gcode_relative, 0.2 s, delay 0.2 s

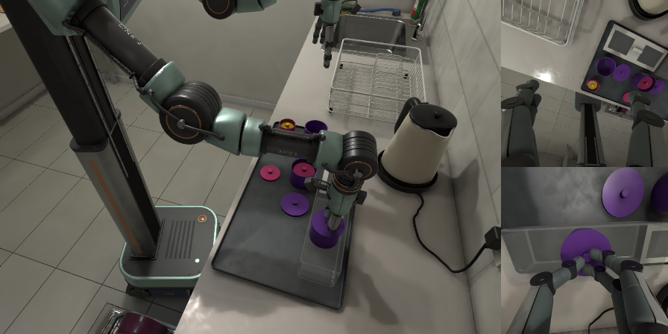R 596 -385 92, 0 6 -100, 31 95 5, 0, tips 0 -8 145, 12 15 147, -12 3 144. L 619 88 291, 0 0 -100, 0 -100 0, 126, tips 0 75 145, 12 -74 147, -12 -74 147. Base. Camera 401 -802 726, 0 69 -73, 100 0 0

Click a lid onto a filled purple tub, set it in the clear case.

T1 G91 G1 X-0.3 Y0.0 Z-0.9
